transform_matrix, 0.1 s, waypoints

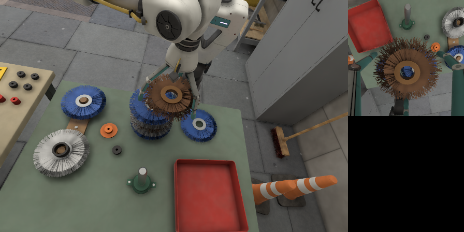R 420 -81 328, -1 0 -100, -56 -83 0, 175, tips 0 -98 198, 89 52 195, -88 52 195. Base. Camera 785 -73 782, -54 3 -84, -22 96 17
matrix: 0.827 -0.562 -0.007 0.420 -0.562 -0.827 0.000 -0.081 -0.006 0.004 -1.000 0.328; gripper: 0.175; thumb: 0.000 -0.098 0.198; index: 0.089 0.052 0.195; middle: -0.088 0.052 0.195
base: 0.000 0.000 0.000

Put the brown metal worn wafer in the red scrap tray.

matrix: 0.827 -0.562 -0.003 0.492 -0.562 -0.827 0.002 0.011 -0.003 0.000 -1.000 0.269; thumb: 0.000 -0.077 0.203; index: 0.059 0.034 0.204; middle: -0.060 0.035 0.204
base: 0.000 -0.001 0.000
